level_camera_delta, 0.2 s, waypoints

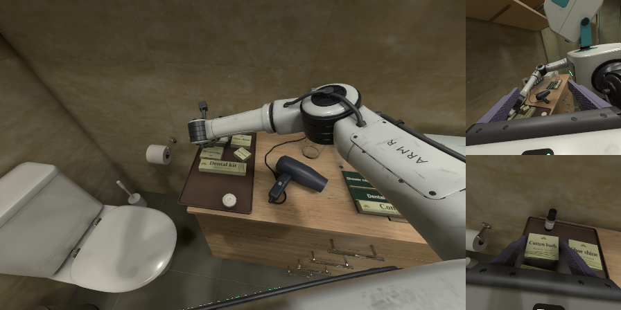R -72 456 528, 7 68 73, 100 0 -9, 95. L -282 106 54, 94 7 35, 34 9 -94, 128. Base. Camera 488, 0 74 67, 100 0 0

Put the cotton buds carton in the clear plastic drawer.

R500500500500500500485 L500500500500500500500 B500500500
